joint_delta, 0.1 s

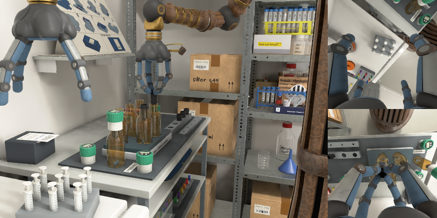R joints 42 51 -104 113 49 -94 21, 509 -51 223, 0 0 -100, 60 80 0, 20, tips 0 -20 178, 20 -1 178, 0 20 178, -20 0 178. L joints 94 58 -102 121 57 -97 118, 476 452 291, 0 0 -100, -1 -100 0, 195, tips 0 110 179, 110 0 179, 0 -110 179, -110 0 179. Torso joints 673. Base. Camera -71 910 398, 48 -85 -22, -87 -49 1

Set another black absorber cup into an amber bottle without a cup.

R503490485480484520490485t500506497i491502495m500490495r508498495 B500500500
